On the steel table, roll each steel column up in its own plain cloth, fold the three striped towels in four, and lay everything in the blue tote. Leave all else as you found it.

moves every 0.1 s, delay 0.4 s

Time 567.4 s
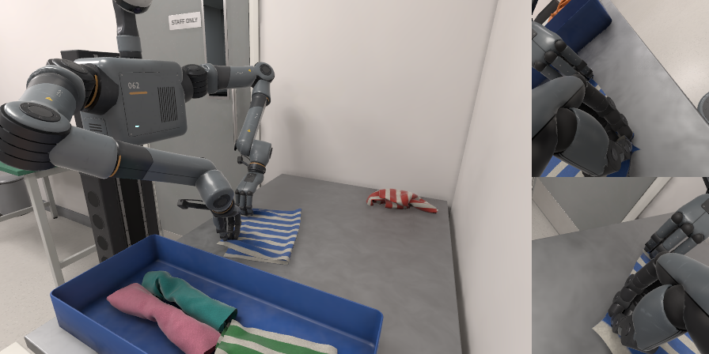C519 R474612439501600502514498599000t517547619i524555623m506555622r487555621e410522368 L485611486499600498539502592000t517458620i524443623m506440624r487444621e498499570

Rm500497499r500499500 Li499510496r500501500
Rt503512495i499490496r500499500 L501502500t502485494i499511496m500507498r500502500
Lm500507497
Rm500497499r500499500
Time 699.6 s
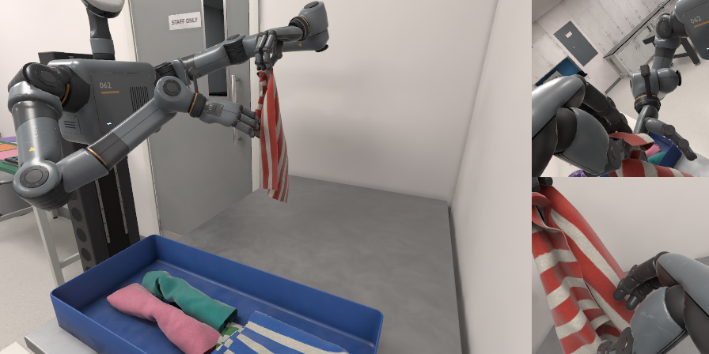C519 R489533464548553570583500444050t517514624i527580625m506580625r484580621e381556403 L503493474470593478574537556000t518457621i525442624m506442624r487447621e476475553

hold
hold
hold
hold
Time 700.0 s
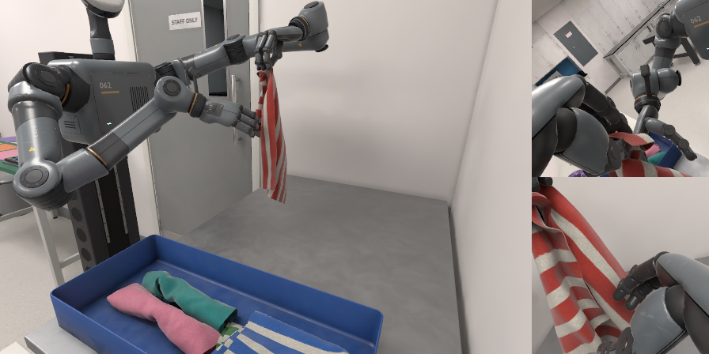C519 R489533464548553570583500444050t517514624i527580625m506580625r484580621e381556403 L503493474470593478574537556000t518457621i525442624m506442624r487447621e476475553

hold
hold
hold
hold
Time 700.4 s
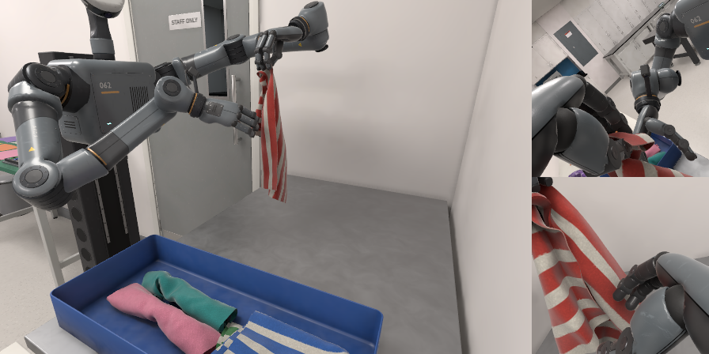C519 R489533464548553570583500444050t517514624i527580625m506580625r484580621e381556403 L503493474470593478574537556000t518457621i525442624m506442624r487447621e476475553

hold
hold
hold
hold
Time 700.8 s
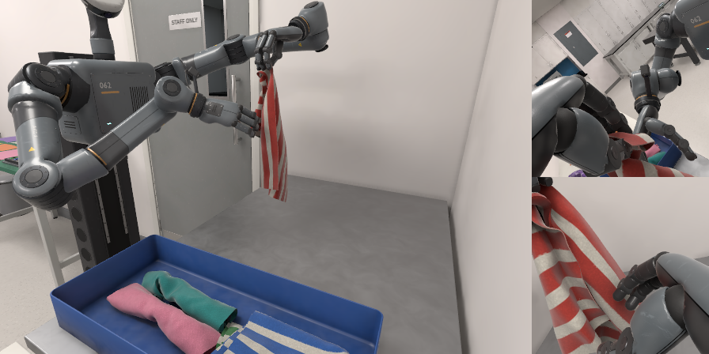C519 R489533464548553570583500444050t517514624i527580625m506580625r484580621e381556403 L503493474470593478574537556000t518457621i525442624m506442624r487447621e476475553

hold
hold
hold
hold
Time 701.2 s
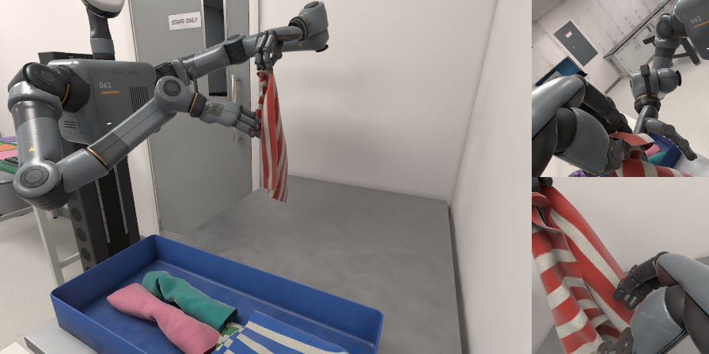C519 R489533464548553570583500444050t517514624i527580625m506580625r484580621e381556403 L503493474470593478574537556000t518457621i525442624m506442624r487447621e476475553

hold
hold
hold
hold
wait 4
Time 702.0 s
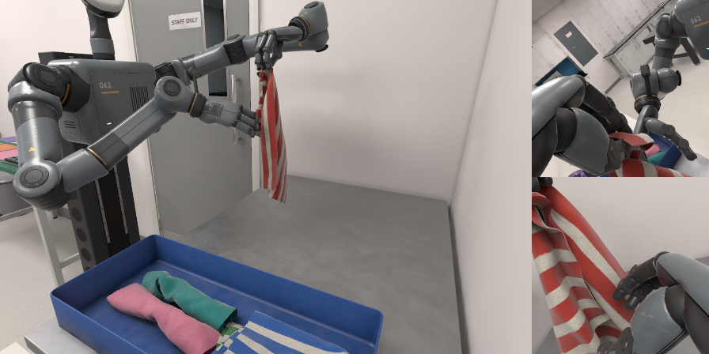C519 R489533464548553570583500444050t517514624i527580625m506580625r484580621e381556403 L503493474470593478574537556000t518457621i525442624m506442624r487447621e476475553

hold
hold
hold
hold
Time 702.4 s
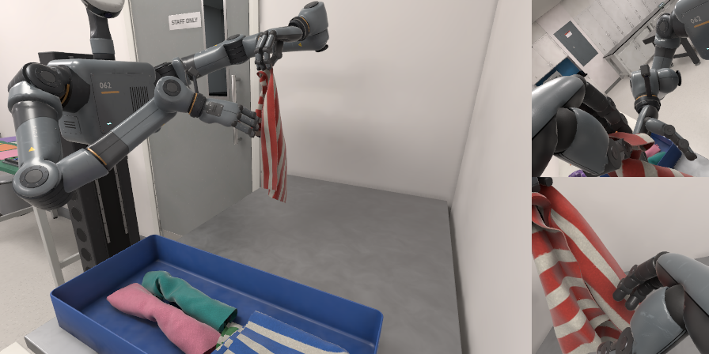C519 R489533464548553570583500444050t517514624i527580625m506580625r484580621e381556403 L503493474470593478574537556000t518457621i525442624m506442624r487447621e476475553

hold
R499501504502502499500t500503500i500499500m500499500r500499500
R499502508504504497500t500507500i500497500m500498500r500498500
R499502509505505496500t500502500i500499500m500499500
R499501509505505496500t500507499i500496500m500497500r500497500
R499502509504505496500t500500499i500498500
R500502508504504496500t500504500i500498500m500499500r500497500
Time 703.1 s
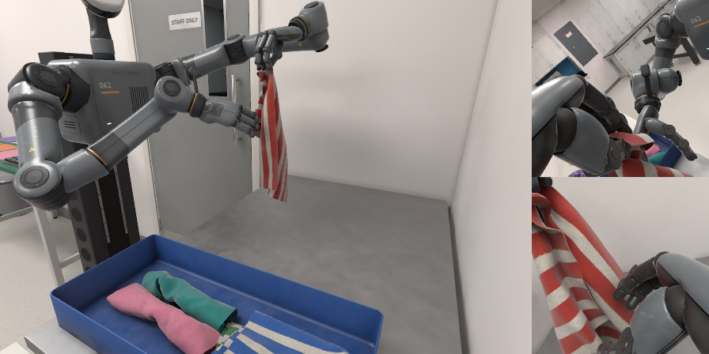C519 R489533465550551570582500442048t517515624i527580625m506579625r485579621e381559405 L503493473470593478574537556000t518457621i525442624m506442624r487447621e476475553

R502502507505504497500t500510499i500494499m500497499
R503501507505504497500t500501500i500498500m500499500
R503501508503503498500t501508498i500494499m500496499
R504501508t500494501i500501501m500499501
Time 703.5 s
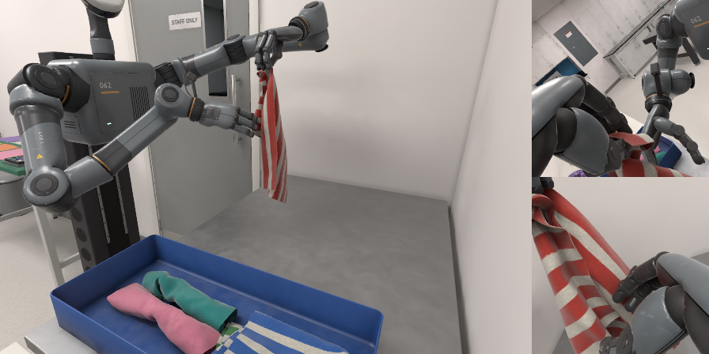C519 R489533469557544569578499437040t517520623i526576625m506577625r485577621e380563410 L503493474470593478574537556000t518457621i525442624m506442624r487447621e476475552

R505501507m500499500
R505500507
R505500507i500501500
R506501507
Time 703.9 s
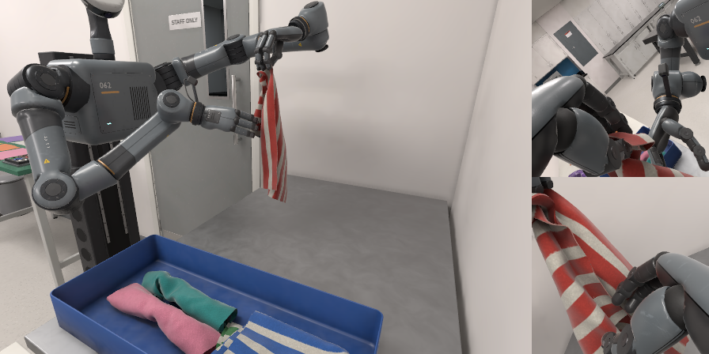C519 R490534472562538569574500433033t517524623i526573624m506575624r485575621e379567416 L503493474470593478574537556000t518457621i525442624m506442624r487447621e476475552

R507500507
R507500506e508497502
R504500503
hold
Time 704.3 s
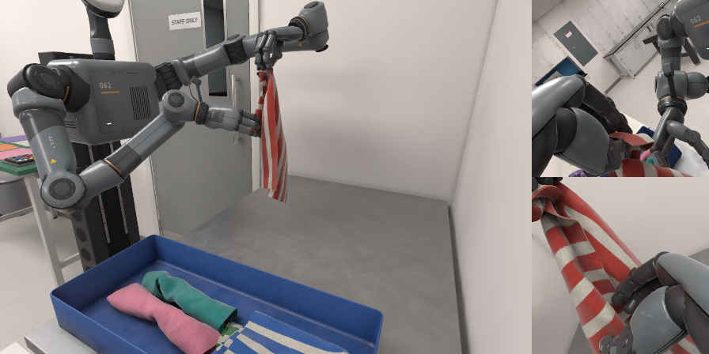C519 R493534476562538569574500433037t517520624i526574625m506574624r485575621e382567419 L503493474470593478574537556000t518457621i525442624m506442624r487447621e476475553

hold
hold
R500500500
hold
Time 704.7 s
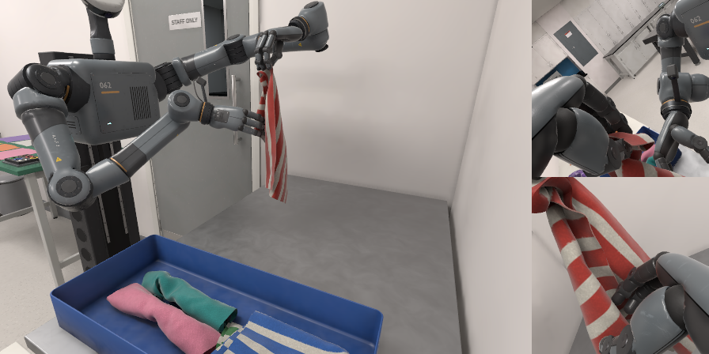C519 R495534478562538569574500433038t517520624i526574625m506574624r485575621e385566420 L503493474470593478574537556000t518457621i525442624m506442624r487447621e476475553

hold
hold
hold
hold
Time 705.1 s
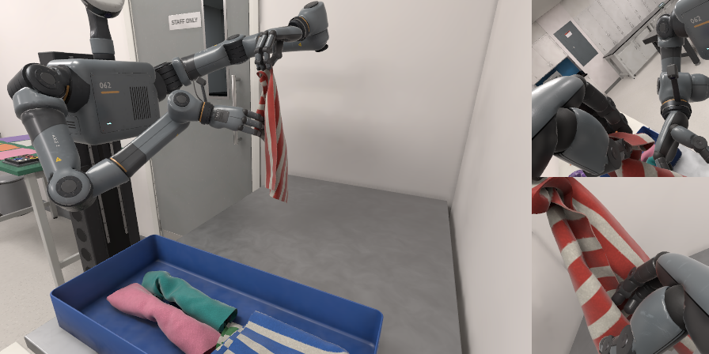C519 R495534478562537569574500433038t517520624i526574625m506574624r485575621e384566420 L503493474470593478574537556000t518457621i525442624m506442624r487447621e476475553

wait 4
R502500501t500501500i500499500r500497500
R504500502t500506499i500496499m500499500r501493500
R505500503t500503500i500497500m500498500r500497500
R504499503t500505499i500497499m500499500r500495500
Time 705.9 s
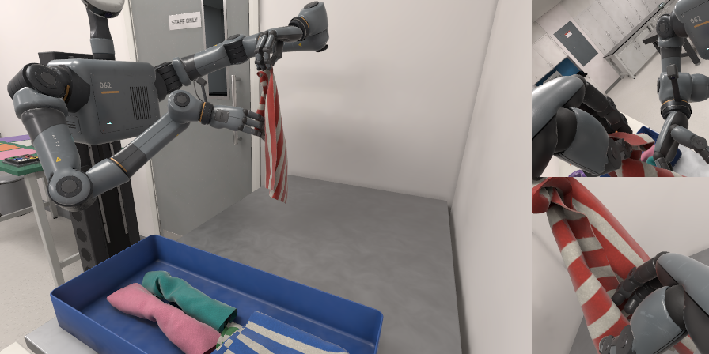C519 R495534478562537569574500433038t517520624i526574625m506574624r485575621e385566420 L503493474470593478574537556000t518457621i525442624m506442624r487447621e476475553

R502499502t501514497i499492499m500496499
Rt500501500i500499500m500500501r500499500
Rt500505499i500497500m500498500r500498500
Rt501508498i500495499m500496499r500497500
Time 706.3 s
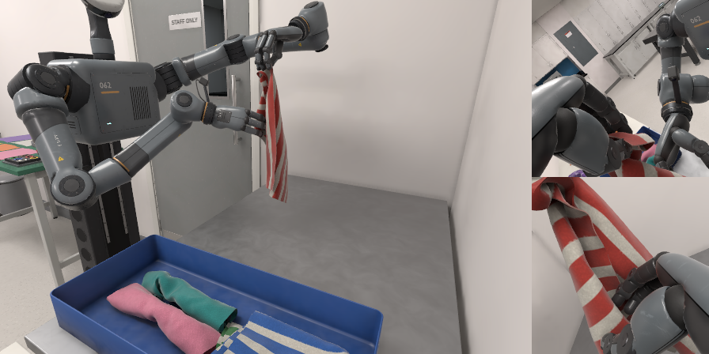C519 R497534479562538569574500433032t517523624i526571625m506573624r485570621e386566420 L503493474470593478574537556000t518457621i525442624m506442624r487447621e476475553

Rt501514496i499491498m500494498
R501500500t501515496i499491498m500494499r500497500
Rt501514495i499491497m500494499r500497500
R501500499t501508498i500494499r500496500
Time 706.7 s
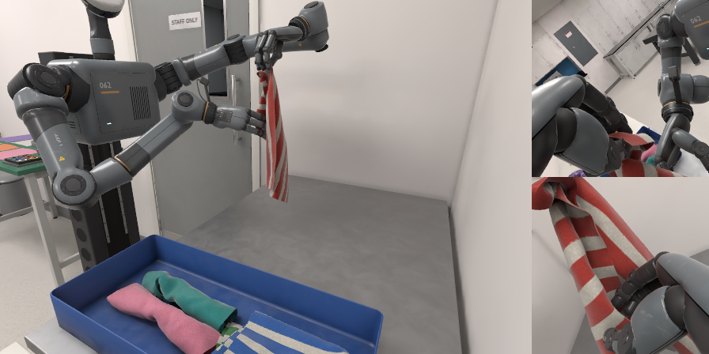C519 R497534479562537569574500433023t517530622i525567624m506571625r486567621e386566421 L503493474470593478574537556000t518457621i525442624m506442624r487447621e476475553

Rt501504499m500497500r500496500
Rm500498500r500497499
R501500500t501505498i500494498m500497500r500497499
Rr500497500
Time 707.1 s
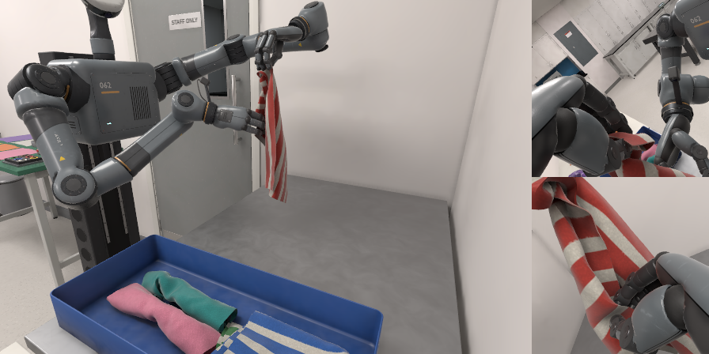C519 R497534479562537569574500433000t518544619i525558622m506563623r486563621e387566421 L503493474470593478574537556000t518457621i525442624m506442624r487447621e476475553

R501499500t500504499i500494499
Rt501507498i499493498m500498500
Rt502513495i499489496m500496499r500499500
R500500500t502515494i499488496m500495499r500498500
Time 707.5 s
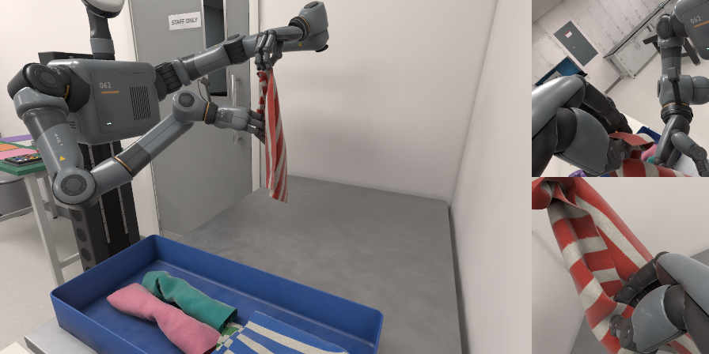C519 R498534479562537569574500433000t518544619i525558623m506560623r486559621e387566421 L503493474470593478574537556000t518457621i525442624m506442624r487447621e476475553

R501500500t502516493i499487495m500495498
R501500499t502516493i499486495m500495498r500498500
R501500499
Rt502517492m500494498r500499500
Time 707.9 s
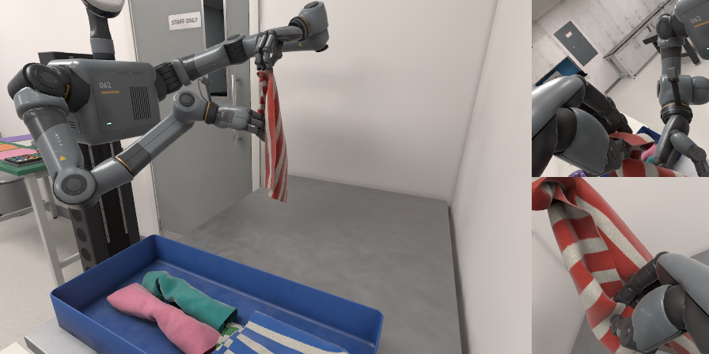C519 R498534479562537569574500433000t518545620i525558623m506559623r487557621e387566421 L503493474470593478574537556000t518457621i525442624m506442624r487447621e476475553

Ri499485494r500499500
hold
Rr500499500
R500500500
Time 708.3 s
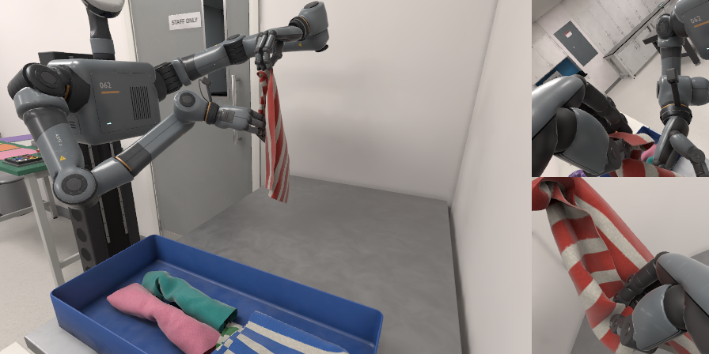C519 R499534478562537569574500433000t518545620i524558624m506558623r487555621e387565421 L503493474470593478574537556000t518457621i525442624m506442624r487447621e476475553

hold
hold
hold
hold
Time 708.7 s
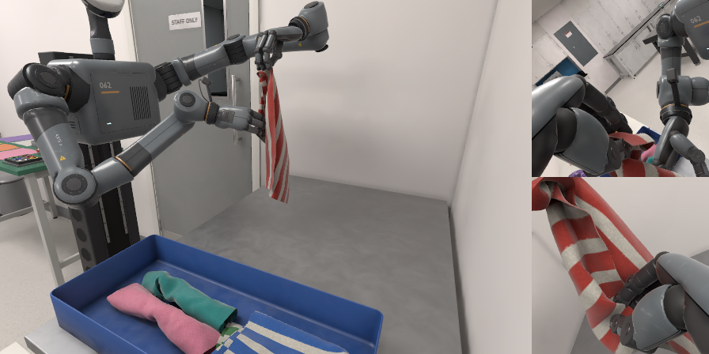C519 R499534478562537569574500433000t518545620i524558624m506558623r487554621e387565421 L503493474470593478574537556000t518457621i525442624m506442624r487447621e476475553

hold
hold
hold
hold
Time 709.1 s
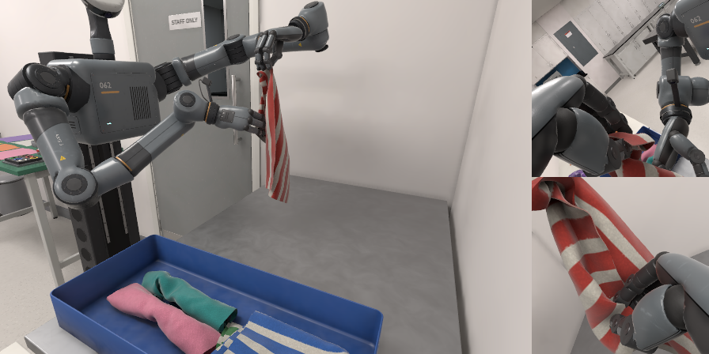C519 R499534478562537569574500433000t518545620i524558624m506558623r487554621e387565421 L503493474470593478574537556000t518457621i525442624m506442624r487447621e476475553

L500500501500495500500
L501500501500490500500t501490496i499510496m500505498
L501499502500489500500t500493498i499508498m500504499
L501499503500489500500t500495499i499507498m500503499
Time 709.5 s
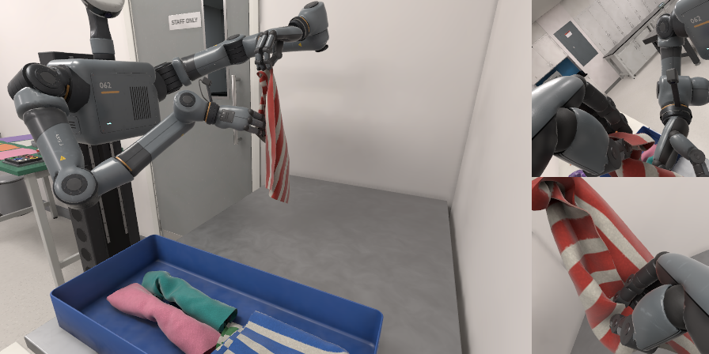C519 R499534478562537569574500433000t518545620i524558624m506558623r487554621e387565421 L503493474470593478574537556000t518457621i525442624m506442624r487447621e476475553

L501499502499488500500t500497499i500506498
L501499501499488500500t500497499r500501500
L501500502500489500500
L501500502500489500500t500497500i500504499
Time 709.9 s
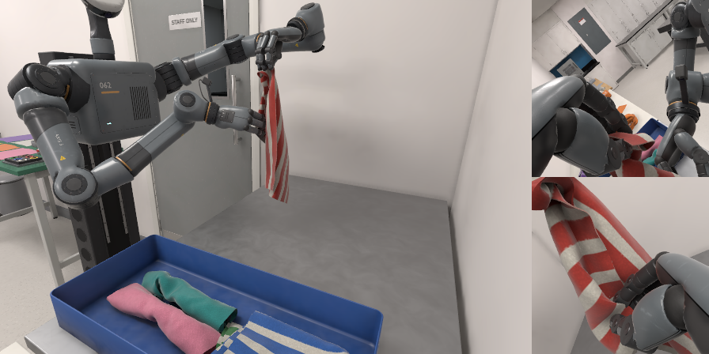C519 R499534478562537569574500433000t518545620i524558624m506558623r487554621e387565421 L504493474474593474565537567000t518458621i524442625m506442625r487447621e474474560

L501500502500488500500t500498500
L501499502500488500500
L501499502500489500500r500501500
L501500501500490500500
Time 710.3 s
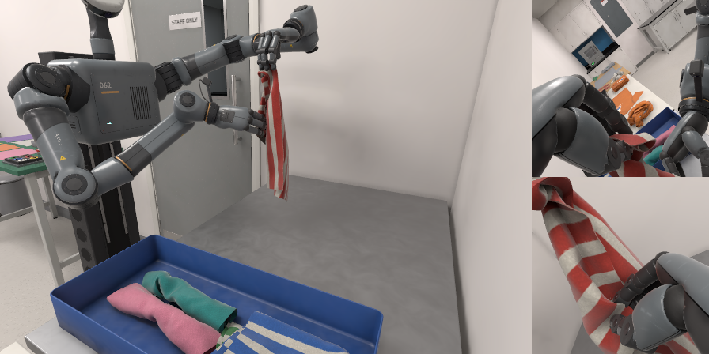C519 R499534478562537569574500433000t518545620i524558624m506558623r487554621e387565421 L504493475478593470554537576000t517459622i524443624m506443624r487448621e472473566

L500500500499493500500
hold
hold
hold
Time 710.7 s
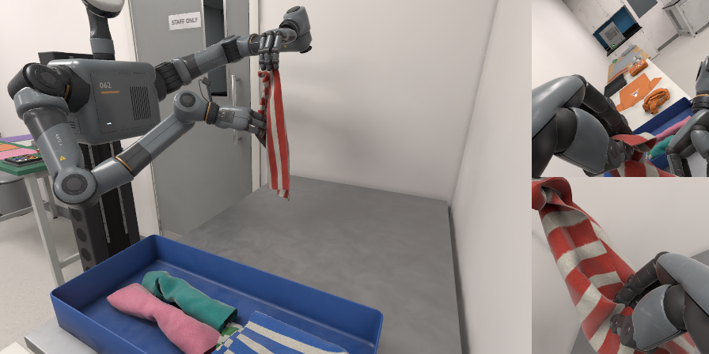C519 R499534478562537569574500433000t518545620i524558624m506558623r487554621e387565421 L505493475484593467540537584000t517460622i524443624m506443624r487448621e469473573

hold
hold
hold
hold
